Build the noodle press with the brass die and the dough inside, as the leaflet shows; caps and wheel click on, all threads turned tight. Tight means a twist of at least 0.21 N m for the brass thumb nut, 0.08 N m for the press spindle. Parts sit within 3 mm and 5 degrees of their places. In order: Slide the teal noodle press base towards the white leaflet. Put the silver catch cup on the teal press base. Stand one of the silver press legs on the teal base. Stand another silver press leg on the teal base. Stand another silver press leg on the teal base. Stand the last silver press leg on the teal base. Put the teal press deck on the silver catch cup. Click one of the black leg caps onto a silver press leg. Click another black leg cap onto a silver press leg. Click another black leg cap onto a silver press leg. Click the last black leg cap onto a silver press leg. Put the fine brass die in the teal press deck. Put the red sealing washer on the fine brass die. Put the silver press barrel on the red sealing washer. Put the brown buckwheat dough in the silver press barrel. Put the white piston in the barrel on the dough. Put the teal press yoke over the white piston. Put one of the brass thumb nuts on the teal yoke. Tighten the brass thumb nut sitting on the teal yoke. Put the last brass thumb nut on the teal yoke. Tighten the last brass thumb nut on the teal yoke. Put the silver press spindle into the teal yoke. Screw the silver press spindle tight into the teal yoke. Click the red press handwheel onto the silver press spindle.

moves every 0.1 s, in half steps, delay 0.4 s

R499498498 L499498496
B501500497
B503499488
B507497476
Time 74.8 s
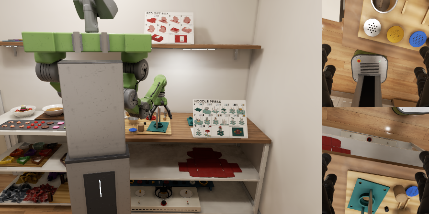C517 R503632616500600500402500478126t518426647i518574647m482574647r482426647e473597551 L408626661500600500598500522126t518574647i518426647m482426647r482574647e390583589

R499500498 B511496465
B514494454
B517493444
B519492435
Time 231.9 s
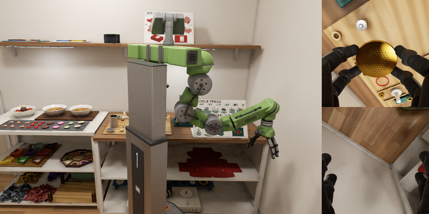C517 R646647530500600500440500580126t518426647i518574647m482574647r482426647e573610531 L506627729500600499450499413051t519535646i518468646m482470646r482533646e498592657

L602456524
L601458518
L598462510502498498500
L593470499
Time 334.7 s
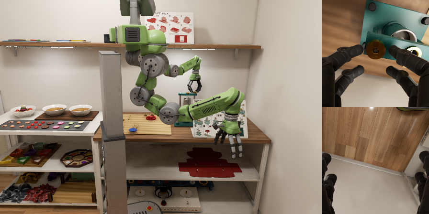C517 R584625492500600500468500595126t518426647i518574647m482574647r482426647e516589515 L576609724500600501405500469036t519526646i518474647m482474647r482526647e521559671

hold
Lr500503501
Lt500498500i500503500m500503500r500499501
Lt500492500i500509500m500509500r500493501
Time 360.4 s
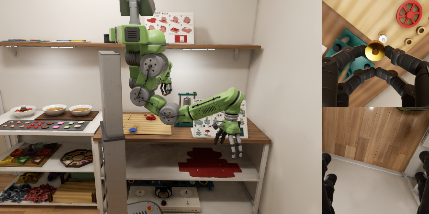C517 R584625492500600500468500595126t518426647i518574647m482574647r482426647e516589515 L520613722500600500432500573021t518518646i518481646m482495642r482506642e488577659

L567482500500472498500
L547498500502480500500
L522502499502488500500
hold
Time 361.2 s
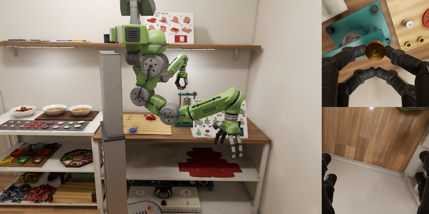C517 R584625492500600500468500595126t518426647i518574647m482574647r482426647e516589515 L548603723499600500408499540021t518518646i518481646m482495642r482506642e504568666

hold
L498500498
hold
hold
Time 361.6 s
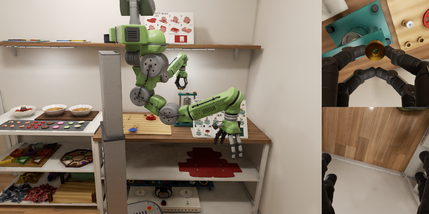C517 R584625492500600500468500595126t518426647i518574647m482574647r482426647e516589515 L548603723500600500408500540021t518518646i518481646m482495642r482506642e504568666

L496500499502500498500
L494504499503500497500
L496512499
L497516497e498510498
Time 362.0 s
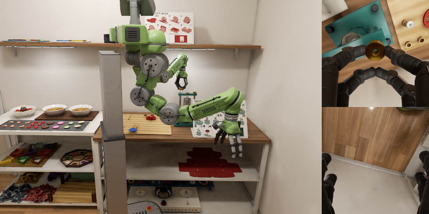C517 R584625492500600500468500595126t518426647i518574647m482574647r482426647e516589515 L548603723500600500408500540021t518518646i518481646m482495642r482506642e504568666

L500518498e498508498
L498518498e498508498
L498516498e498508498
L497512497e500504498
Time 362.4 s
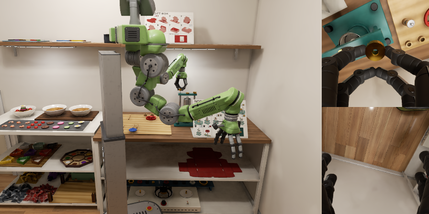C517 R584625492500600500468500595126t518426647i518574647m482574647r482426647e516589515 L547605724501600502408500540021t518518646i518481646m482495642r482506642e503571666

Le500502500
hold
hold
L503502493500548500500t500477490i500533484m500518490r500481490
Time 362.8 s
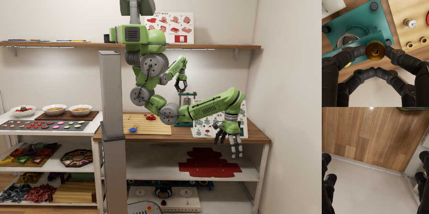C517 R584625492500600500468500595126t518426647i518574647m482574647r482426647e516589515 L547610724501600502408500540021t518518646i518481646m482495642r482506642e502573665

L510502490500594502500t500476488i500535482m500519488r500480488
L511500485502616502500t500475488m500520488r500480488
L508500482502618502500r500480488
L504500481502618502500
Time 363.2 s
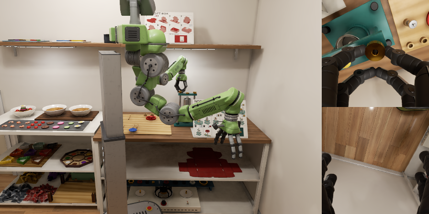C517 R584625492500600500468500595126t518426647i518574647m482574647r482426647e516589515 L548610723501600502414500550021t518518646i518481646m482495642r482506642e502572665

L502500479502618502500
L497500478502618502500
L491500479500618502500
L490500482500616502500
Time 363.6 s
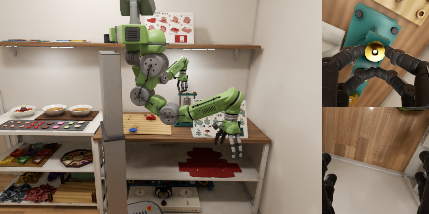C517 R584625492500600500468500595126t518426647i518574647m482574647r482426647e516589515 L550610721501600502469499595020t518517646i518481646m482496642r482506642e503570663

L486500483502616502500
L482500485502618502500
L481500490502618502500
L480500494501616504500
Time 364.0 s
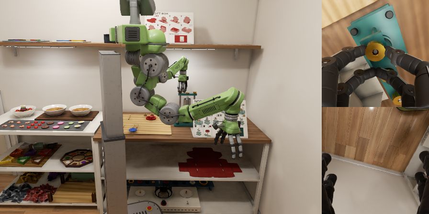C517 R584625492500600500468500595126t518426647i518574647m482574647r482426647e516589515 L550610717501600501560498580020t518517646i518481646m482496642r482506642e500566659

L479500496501616504500
L480500500500616502500
L480500504500616502500e489492498
L481500508502616502500e495500503
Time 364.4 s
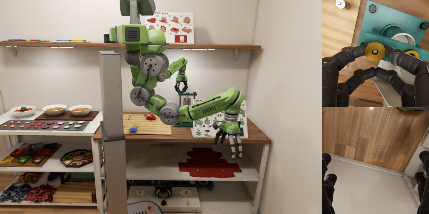C517 R584625492500600500468500595126t518426647i518574647m482574647r482426647e516589515 L546610715501600502600499508020t518518646i518481646m482496642r482506642e497563656

L484500510502610502500
L491498506500570502500
L497498503500526500500
L498500498500504500500
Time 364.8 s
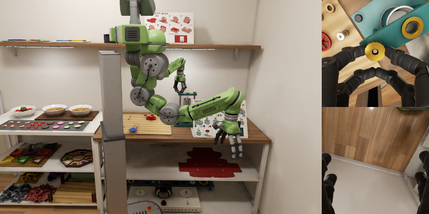C517 R584625492500600500468500595126t518426647i518574647m482574647r482426647e516589515 L543610716501600502573500431020t518517646i518481646m482496642r482506642e495561655

hold
Lt500481492i500528488m500515492r500484492
L498496498t500494498i500510497m500505498r500494498
L497494497500492500500t500501500i500500501m500499500r500501500
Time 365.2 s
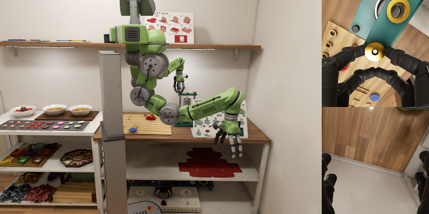C517 R584625492500600500468500595126t518426647i518574647m482574647r482426647e516589515 L542610717502600502548501412020t518517646i518481646m482496642r482506642e495560655

L503494493500450500500t500501500i500499500m500499500
L508494488500406498500t500501500i500499500m500499500r500502500
L512494487500384498500t500501500i500498499m500498500r500502500
L514496491500380498500t500505499i500495499m500492501r500508501
L518498496499378496500t500507499i500494499m500485502r500513502
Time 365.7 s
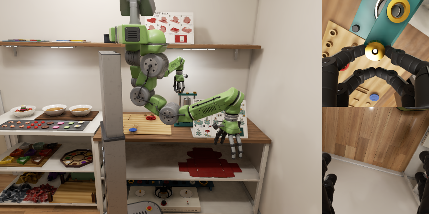C517 R584625492500600500468500595126t518426647i518574647m482574647r482426647e516589515 L542610717501600502553501415024t518519647i518479647m482494642r482507643e495560655

L516500499497378497500i500496500m500485503r500514503
L515498503497378497500t500502500i500499500m500488503r500511503
L514498507500378498500m500493502
L512498510500378498500m500496501
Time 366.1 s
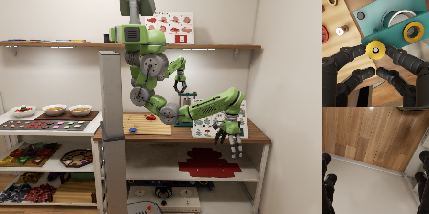C517 R584625492500600500468500595126t518426647i518574647m482574647r482426647e516589515 L545609715501600502598500481031t518523646i518476646m482490643r482512643e497565656

L511496512498378498500r500502500
L507496515497378497500
L501498516500380498500r500501500e510506518
L498498517500378498500e505500513
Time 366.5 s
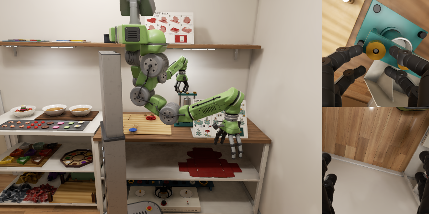C517 R584625492500600500468500595126t518426647i518574647m482574647r482426647e516589515 L548609716501600502584498555037t518527646i518474646m482476646r482524646e500568658

L494496518500378498500e503496512
L491496514499378496500e500498510
L488498511499380496500e498502509
L484498510500380498500e497502505
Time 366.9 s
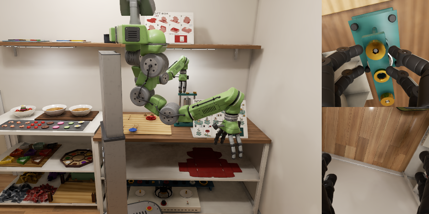C517 R584625492500600500468500595126t518426647i518574647m482574647r482426647e516589515 L550609719501600501511499599037t518527646i518474646m482475646r482526646e502570662

L481498508498378498500e495500503
L480498504497378497500e492498500
L479498498497378497500e489500498
L480498494500378498500e491502496
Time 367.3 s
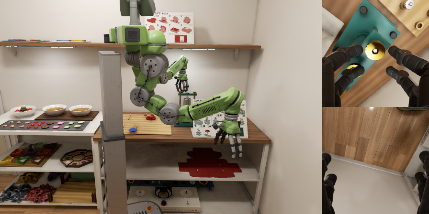C517 R584625492500600500468500595126t518426647i518574647m482574647r482426647e516589515 L548609723501600502423500564037t518527646i518474646m482475646r482526646e502570664

L481498490500378498500e490502492
L483498487500380498500
L484500485498380498500
L488502482498378498500
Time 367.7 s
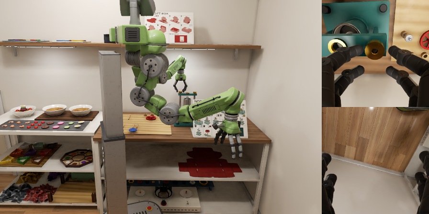C517 R584625492500600500468500595126t518426647i518574647m482574647r482426647e516589515 L545609724502600501402502481037t518527646i518474646m482475646r482526646e500570664

L494504483498386498500
L497504488500428498500
hold
L498498498500496500500
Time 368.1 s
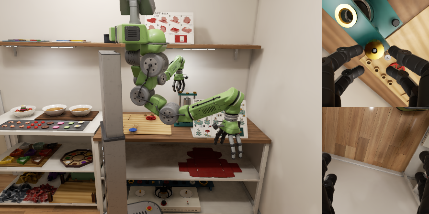C517 R584625492500600500468500595126t518426647i518574647m482574647r482426647e516589515 L542609722501600502442502418037t518527646i518474646m482475646r482526646e498572662

hold
Lt500498500i500502500m500502500r500498500
Lt500493500i500508500m500508500r500492500
Lt500489500i500511500m500511500r500489500
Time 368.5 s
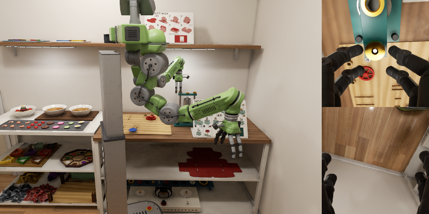C517 R584625492500600500468500595126t518426647i518574647m482574647r482426647e516589515 L541610720501600502493502400037t518527646i518474646m482475646r482526646e498576661

L498498498500502500500t500492500i500507500m500507500r500493500
Re502502500 L498498498500510500500t500496498i500508497m500507497r500493497e500488498
L499498504500548500500t500488495i500521491m500517492r500483492
L503498512502588502500t500480490i500533483m500528485r500472485
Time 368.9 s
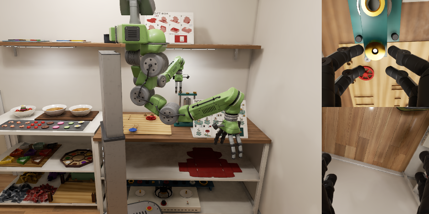C517 R584625492500600500468500595126t518426647i518574647m482574647r482426647e516589515 L541610720501600502493502400029t518523646i518478646m482478646r482522646e498576661

L507498513502610502500t500479490i500534482m500525486r500475486
L508496510502614502500t500476489i500535481m500520489r500480489
L512496508500614502500i500535482
L513496505500614502500t500477490
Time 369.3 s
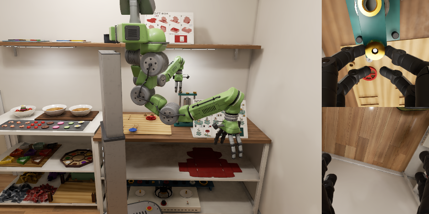C517 R584625492500600500468500595126t518426647i518574647m482574647r482426647e516589515 L541610721501600501471502404022t518518646i518480646m482492642r482508642e498573662

L515496501502614502500
L516496497502614500500
L517496492502614502500
L516498490500616502500
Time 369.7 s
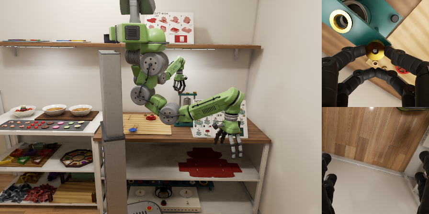C517 R584625492500600500468500595126t518426647i518574647m482574647r482426647e516589515 L543610723501600502415501447020t518517645i518481646m482495641r482505641e499570663

L514498487500616502500
L511496483502616502500
L508498480502614502500
L504498479500614502500
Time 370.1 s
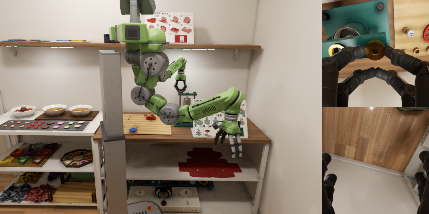C517 R584625492500600500468500595126t518426647i518574647m482574647r482426647e516589515 L547610724501600502407500536020t518518646i518481646m482495641r482505641e501564663

L499498478500614502500
L497498478502614502500
L493498479502614502500
L489498480500614502500e493502487
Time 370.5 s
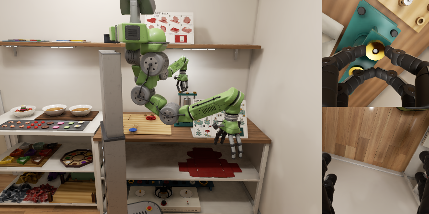C517 R584625492500600500468500595126t518426647i518574647m482574647r482426647e516589515 L550610721501600502464499593020t518518646i518482646m482495641r482505641e501561661

L486498483500614502500e494510489
L482498485502614502500e492506490
L481498490503614503500e490502490
L480498492503614503500
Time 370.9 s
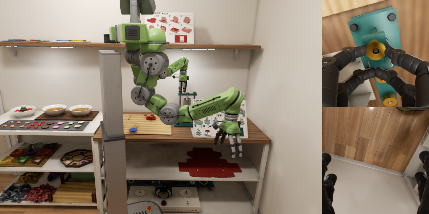C517 R584625492500600500468500595126t518426647i518574647m482574647r482426647e516589515 L550610717501600502545498589020t518519646i518482646m482495641r482505641e499560657

L479498496500616502500t500475488i500533483e491502496
L480498500500616502500e491502498
L480498504502614502500e494502499
L483498506502616502500e494500501
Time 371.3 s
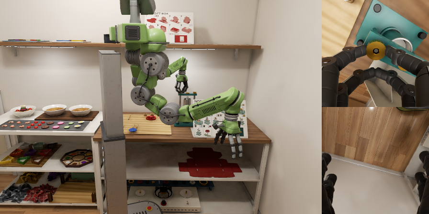C517 R584625492500600500468500595126t518426647i518574647m482574647r482426647e516589515 L548610715501600502593498538020t518519646i518482646m482495641r482505641e498561655

L486498509502614502500e497496507
L488498511501606504500
L492498508500570502500
hold
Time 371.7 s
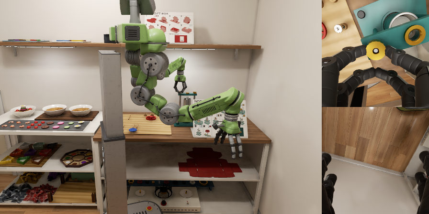C517 R584625492500600500468500595126t518426647i518574647m482574647r482426647e516589515 L544610715501600502590499457020t519518646i518482646m482495641r482505641e495561655

hold
L499498496502500500500
hold
hold
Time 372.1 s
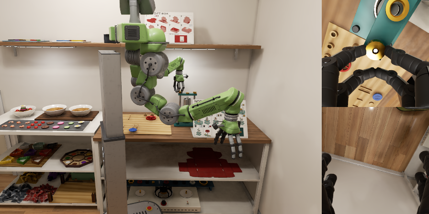C517 R584625492500600500468500595126t518426647i518574647m482574647r482426647e516589515 L542610717501600501541501409020t519518646i518482646m482495641r482505641e495559656

L498494498t500482492i500527488m500515492r500485492
L499492496500492500500t500494498i500510497m500505498r500495498
L502492491500450500500t500501500i500499500m500499500r500501500
L507492486500406498500t500501500m500499500r500501500
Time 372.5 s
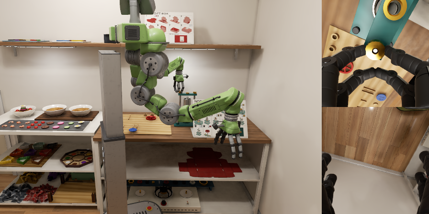C517 R584625492500600500468500595126t518426647i518574647m482574647r482426647e516589515 L542610717501600502539501408020t519518646i518481646m482495641r482505641e494559655

L511494485499384496500t500501500i500499500m500499500r500501500
L514498487499378496500t500501500i500499500m500498500r500502500
L515498493498378498500t500505499i500496499m500492501r500508501
L516498497498378498500t500507500i500494499m500486503r500513503
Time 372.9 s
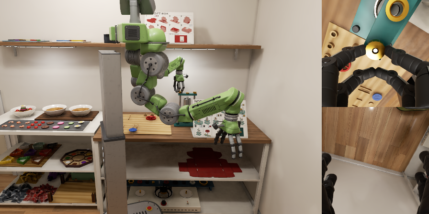C517 R584625492500600500468500595126t518426647i518574647m482574647r482426647e516589515 L542609717501600502560501420024t519520646i518480647m482494642r482507642e495560655

L516500501498378498500t500506500i500496500m500486504r500514504
L517500504499378496500t500501500m500489503r500511503
L514498509499378496500t500499500m500493502r500507502
L511498512500378498500
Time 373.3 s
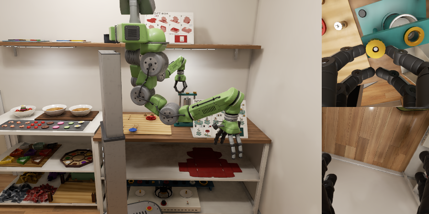C517 R584625492500600500468500595126t518426647i518574647m482574647r482426647e516589515 L545609715501600502600499494030t519523646i518477647m482489642r482511642e498565656

L507498513498378498500m500497501
L505498515500378498500
L499498516500378498500r500501500e510508518
L496496517499378496500e506500517
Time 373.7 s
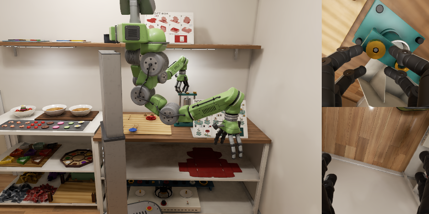C517 R584625492500600500468500595126t518426647i518574647m482574647r482426647e516589515 L549609716501600502576498565037t519527646i518474647m482477646r482523646e500568658

L491496516499378496500e501498514
L489498515500378498500e500498510
L486498511498378498500e498498509
L483498508497378497500e493500506
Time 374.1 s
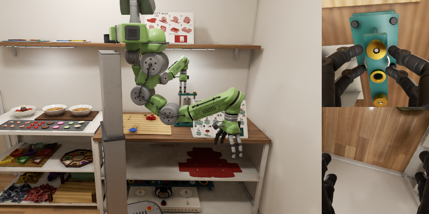C517 R584625492500600500468500595126t518426647i518574647m482574647r482426647e516590515 L550609720501600502486498599036t519526646i518474647m482474647r482525646e503570663

L481498506499378496500e491502504
L478498503500378498500e490504500
L479498496500378498500e489500496
L480498492498378498500
